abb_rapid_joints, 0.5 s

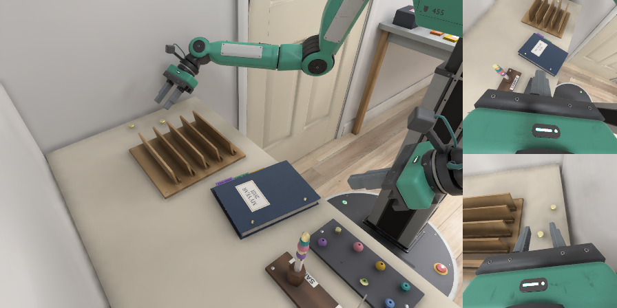R joints -4 18 47 83 61 -60 118, 482 -652 72, 82 4 -57, 6 -100 1, 40. L joints 92 36 -128 120 34 -12 -138, 460 10 220, 14 -73 -67, -98 -18 0, 0. Torso joints 767. Base. Camera 851 152 617, -46 -58 -67, -77 64 -2
T_ROB_R: MoveAbsJ [-3.7,17.7,47.0,82.9,60.9,-60.0,117.8], vmax, fine, tool0;
T_ROB_R: g_MoveTo 40.2;
T_ROB_L: MoveAbsJ [91.6,35.9,-128.0,119.6,34.0,-12.1,-137.6], vmax, fine, tool0;
T_ROB_L: g_MoveTo 0.0;
Set_torso [767.2];
Set_base [0.0,0.0,0.0];

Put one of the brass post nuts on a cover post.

T_ROB_R: MoveAbsJ [-3.6,17.4,47.0,82.4,60.8,-59.7,118.1], vmax, fine, tool0;
T_ROB_L: g_MoveTo 0.3;
Set_base [0.0,0.1,0.0];
